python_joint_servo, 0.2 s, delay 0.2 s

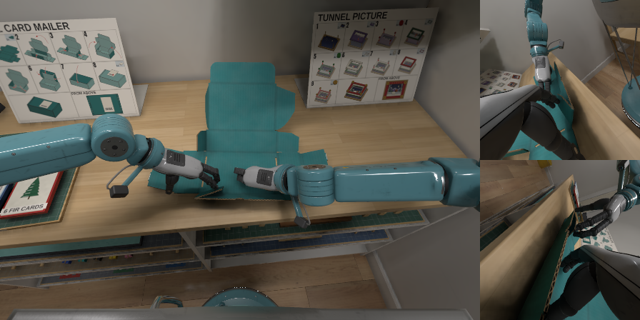R joints 71 38 -101 116 12 -43 21, 454 -51 14, 53 -6 -85, 20 98 5, 84, tips 13 -5 123, 18 97 125, 4 92 125. L joints 72 52 -85 116 82 -48 -23, 403 122 56, 1 0 -100, -16 99 0, 96, tips 15 12 123, 21 -105 124, 4 -106 125. Torso joints 289. Base. Head 0 54. Camera 147 0 534, 58 0 -81, 0 -100 0
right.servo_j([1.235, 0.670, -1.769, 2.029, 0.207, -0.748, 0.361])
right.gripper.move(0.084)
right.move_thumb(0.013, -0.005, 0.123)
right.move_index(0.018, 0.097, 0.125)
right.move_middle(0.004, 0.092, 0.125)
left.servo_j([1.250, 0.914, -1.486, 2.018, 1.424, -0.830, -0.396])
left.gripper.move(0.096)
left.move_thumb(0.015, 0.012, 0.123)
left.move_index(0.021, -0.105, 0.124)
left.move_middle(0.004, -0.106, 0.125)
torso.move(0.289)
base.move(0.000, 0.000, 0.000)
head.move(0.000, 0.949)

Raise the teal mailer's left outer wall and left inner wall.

right.servo_j([1.234, 0.658, -1.778, 2.010, 0.218, -0.750, 0.356])
right.gripper.move(0.070)
right.move_thumb(0.015, 0.001, 0.124)
right.move_index(0.021, 0.094, 0.125)
left.servo_j([1.376, 0.890, -1.441, 1.971, 1.581, -0.924, -0.428])
left.move_index(0.021, -0.106, 0.124)
